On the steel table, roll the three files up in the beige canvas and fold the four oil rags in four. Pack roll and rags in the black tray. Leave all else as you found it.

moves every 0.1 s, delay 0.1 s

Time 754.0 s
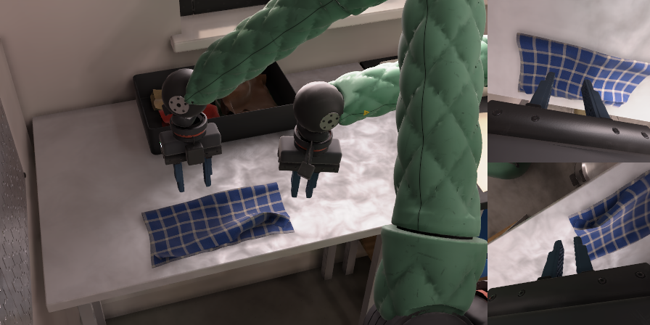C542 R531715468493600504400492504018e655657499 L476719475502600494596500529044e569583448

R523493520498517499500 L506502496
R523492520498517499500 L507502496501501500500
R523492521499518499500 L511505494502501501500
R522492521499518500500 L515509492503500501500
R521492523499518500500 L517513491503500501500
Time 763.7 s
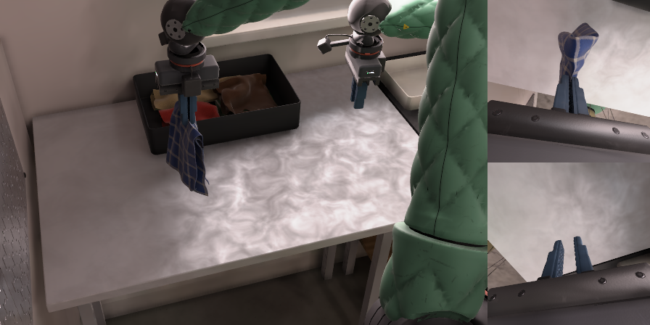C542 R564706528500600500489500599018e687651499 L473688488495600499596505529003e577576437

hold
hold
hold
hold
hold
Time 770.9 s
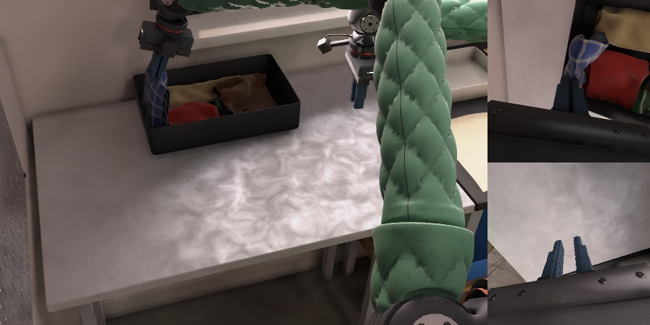C542 R564706529500600500489500599018e687650499 L451702547466594497591534523003e567613473

L514508503500500502500
L512508502499500502500
L511507502499500502500
L509504501
L507502500500500501500
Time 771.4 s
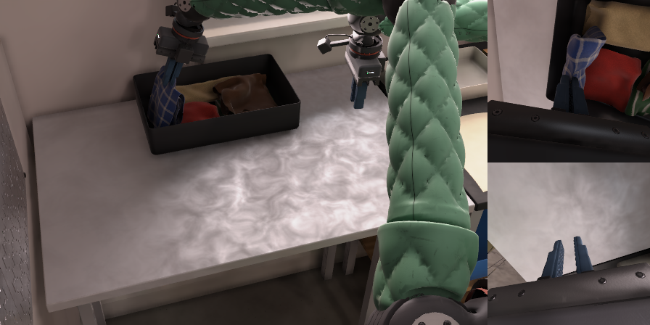C542 R564707529500600500489500599018e687650499 L457707549463593496590537523003e573616475

hold
hold
L501498499
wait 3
L501498499
Le485500501
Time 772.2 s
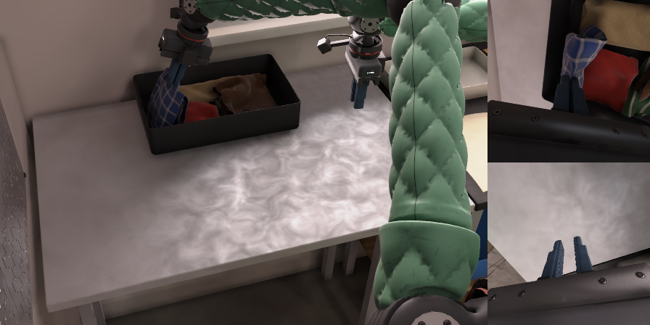C542 R564706528500600500489500599018e687650499 L458708549462592496590538523003e574617475

Le477490496
Le472485493
Le472487494
Le472490494
Le472492495
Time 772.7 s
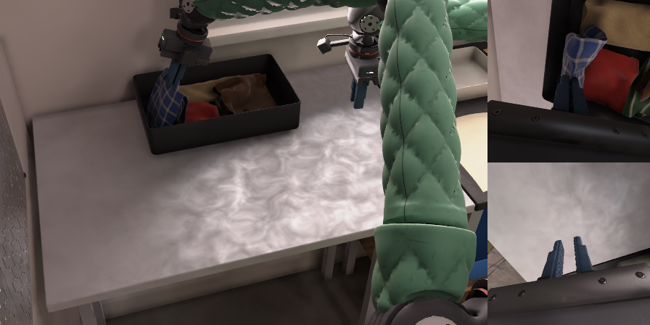C542 R563706528500600500489500599018e687650499 L458708549462592496590538523003e563605469

L504500501
L507502501500501501500e494508506
L511508502
L513509502500500502500
L514511503499500502500
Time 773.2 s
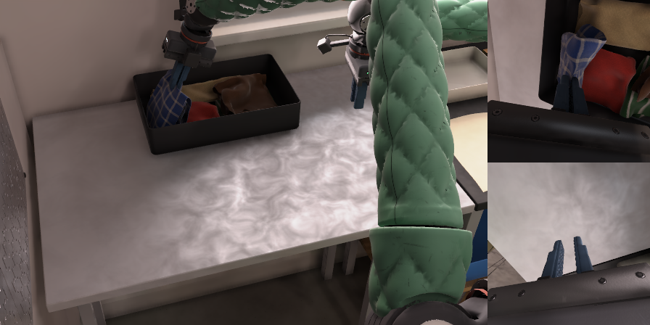C542 R564707529500600500489500599018e687651499 L461711550461592496589539523003e562604468

L515511503499500502500
L514511502500500502500
L513512502500500503500
L513512502499500503500
L513511503499500503500
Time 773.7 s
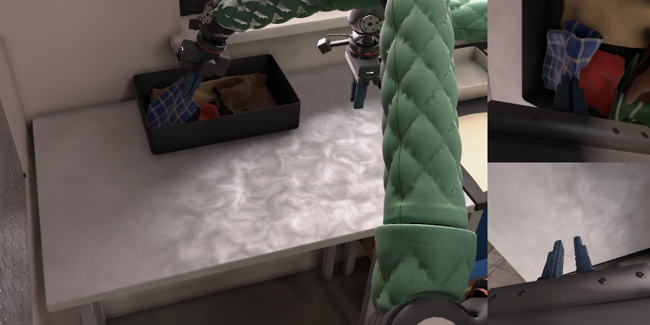C542 R564706528500600500489500599018e687651499 L468718552457590495588543522003e569610471

L513511503499500504500
L513513503499500504500
L512511502499500504500
L510509501499500503500
L507507501499500503500e500516509
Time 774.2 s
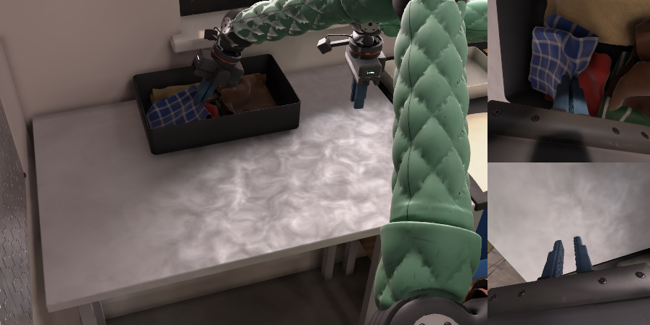C542 R564707529500600500489500599018e687651499 L474725554452587493585548522003e578617474

L505504501
L502501499
L502499499
hold
hold
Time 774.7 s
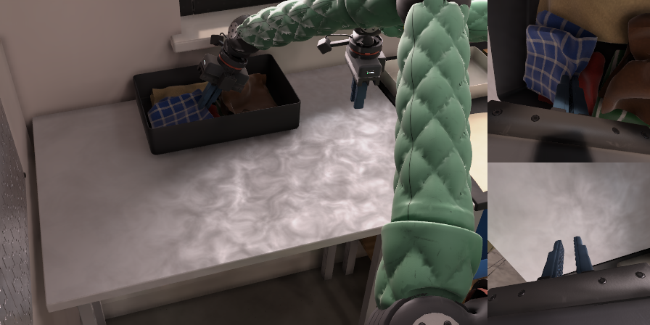C542 R564706528500600500489500599018e687650499 L475727555450586492584550521003e578617475

hold
L500498499500500500515
hold
hold
hold
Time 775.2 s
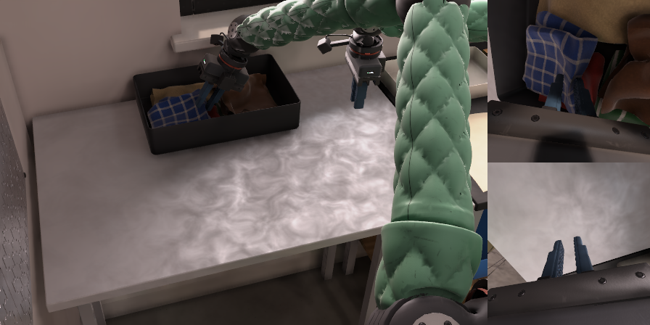C542 R564706528500600500489500599018e687650499 L475727555450586492584550521018e578617475

hold
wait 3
L506495500500500501500e497508505
L510491501e499505503
L513484502e499501501
L513479502501500499500e498498499
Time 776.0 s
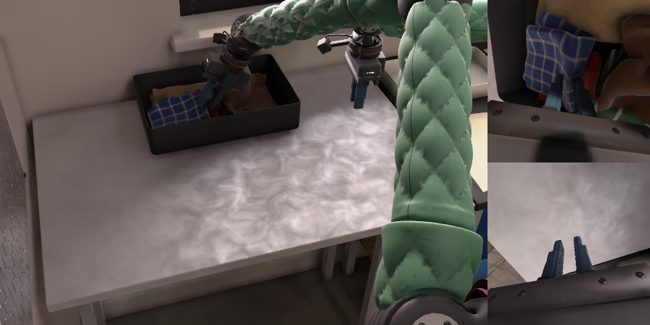C542 R564707529500600500489500599018e687650499 L478725555450586492583551521018e579615473

L510476502501500497500
L507476500501500495500
L504475499502500493500e489493498
L503475498503500492500e492496499
L503475497503500492500e492497499
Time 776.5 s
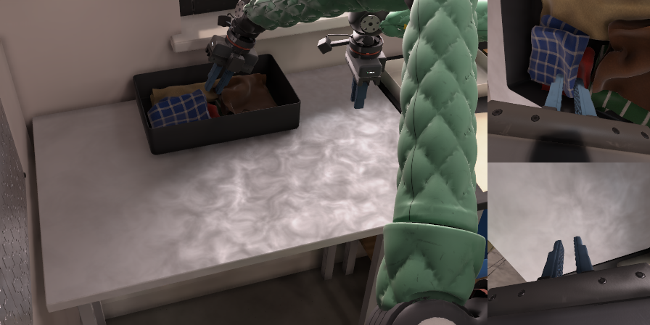C542 R564706528500600500489500599018e687650499 L482713556457590495587543522018e577606468

L502475495502500491500e491497499
L501474495502500491500e490497500
L501475495503500491500e490498500
L501476493503500491500e491499500
L501476490503499490500e491499500
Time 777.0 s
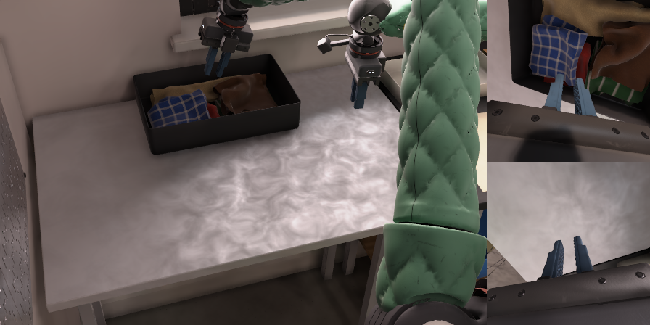C542 R564707528500600500489500599018e687651499 L482701554472596499593528524018e575600463

L503477487503499489500e491497499
L503479485503498490500
L503483484502498491500
L503486485501498492500e489498499
L503490489501499494500e496505505
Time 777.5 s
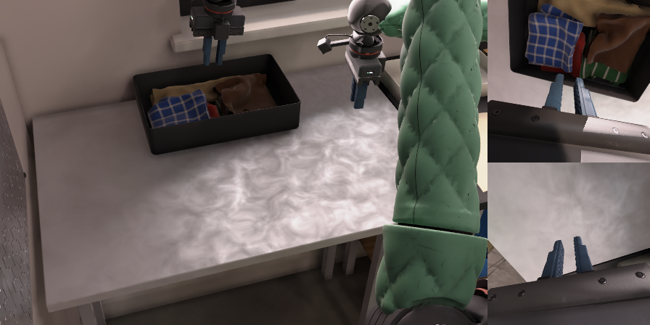C542 R564706528500600500489500599018e687651499 L483691547490599503596509527018e572592457

L503492493501500496500e498508507
L502495495e497508508
L501497497500499499500
hold
L501498499500500500500
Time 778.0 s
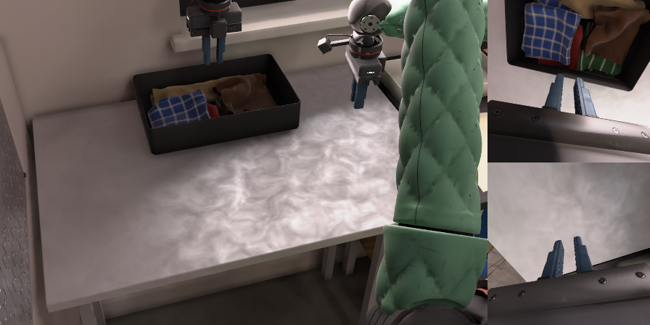C542 R564706529500600500489500599018e687651499 L483689545495600504596504529018e572592457

R501498498500500500540 L501498497500500500540
R503496496500500500540 L499497491500499500540
R504493493501500500540 L497497482500497500540
R506490489501500501540 L495496473500495499540
R506488486500500501532 L493496467499493499536
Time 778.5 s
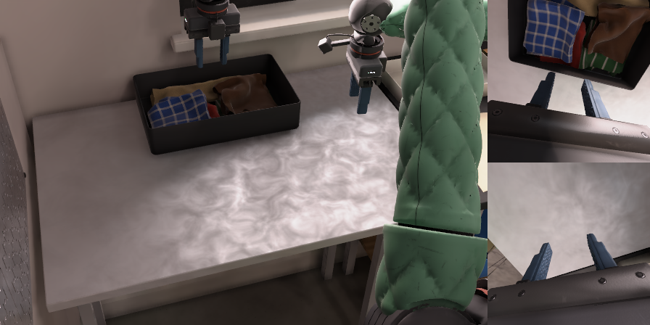C542 R564705527500600500489500599068e689649499 L482689540495600504595503531065e573589454

R507488486 L491496464499493499500
R506488486 L491496464499493499500
R506488487 L491497465499493499500
R507488486 L492496465499493499500e496496497
R507489486 L492496465499493499500e495496496
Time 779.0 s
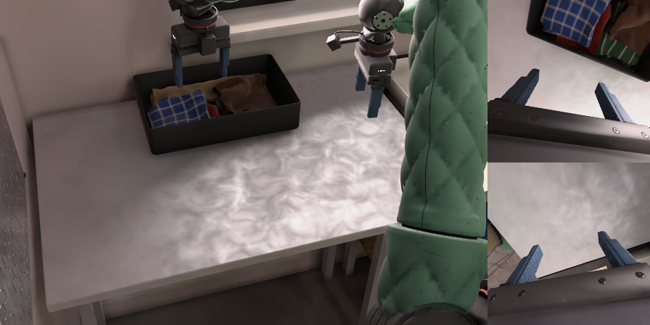C542 R567699520499600500489500599090e693646498 L477688521497600502590502544090e574584449

R507488486 L492496463499493499500
R507488486 L492496463499493499500
R507488487 L492496465499493499500
R506489488 L493497469499494499500
R505491490 L493497473499495500500
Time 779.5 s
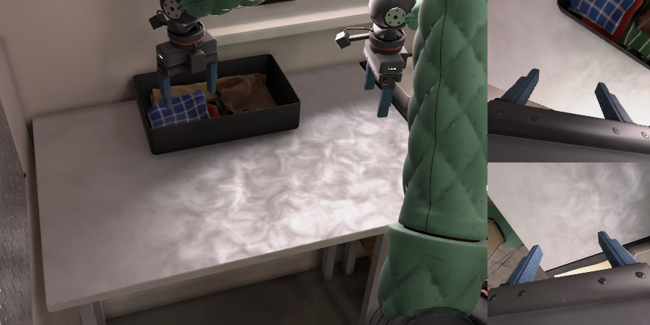C542 R571694513499600500489500599090e696643496 L472687503499600501584500555090e573580443

R504493492 L495497479500496500500
R504495493 L497498485500497500500
L499498491
L501498497
hold
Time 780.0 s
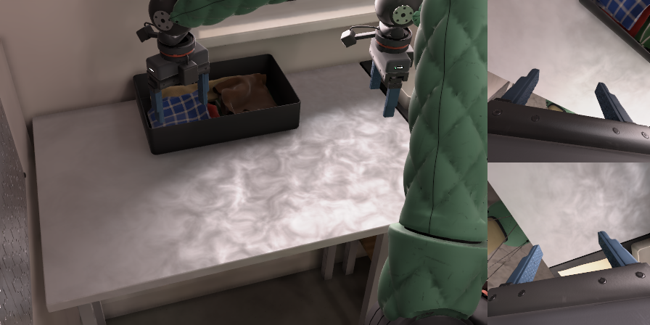C542 R572692510499600500489500599090e697642496 L469686495500600500580500559090e573578442

R501498499
hold
hold
hold
hold
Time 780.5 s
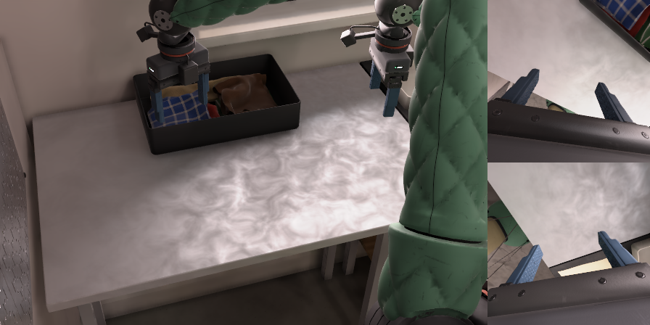C542 R572691510499600500489500599090e697642496 L469686495500600500581500559090e573578442

hold
hold
hold
hold
hold
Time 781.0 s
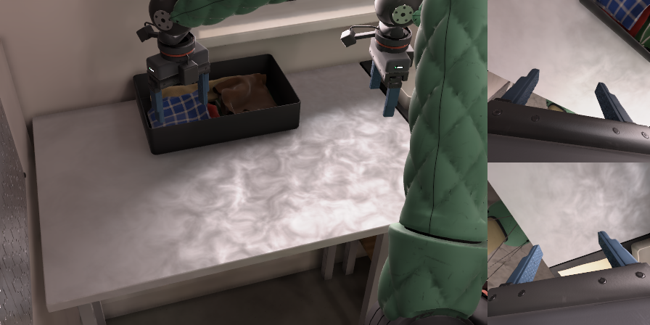C542 R572692510499600500489500599090e697642496 L470686495500600500581500559090e573578442

done
